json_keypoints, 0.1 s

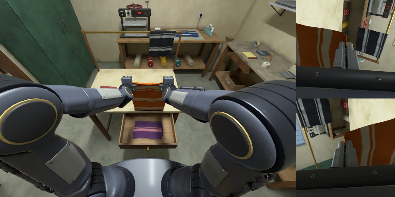R 542 -101 1158, 89 0 -45, -45 0 -89, 2. L 543 106 1157, 89 0 -45, 45 0 89, 2. Base. Head 0 50. Camera 49 0 1600, 64 0 -77, 0 -100 0
{"right": {"points": [435.1, -100.6, 1211.5, 547.2, -100.5, 1167.4, 537.3, -100.5, 1147.7]}, "left": {"points": [435.8, 105.3, 1211.0, 547.7, 105.6, 1166.4, 537.8, 105.6, 1146.8]}, "base": [0.0, 0.0, 0.000], "head": [0.000, 0.872]}

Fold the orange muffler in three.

{"right": {"points": [435.1, -100.5, 1211.4, 546.9, -100.4, 1166.5, 537.9, -100.4, 1148.6]}, "left": {"points": [436.1, 105.3, 1211.0, 547.7, 105.5, 1165.7, 538.4, 105.5, 1147.4]}, "base": [-0.1, 0.0, 0.000], "head": [0.002, 0.871]}
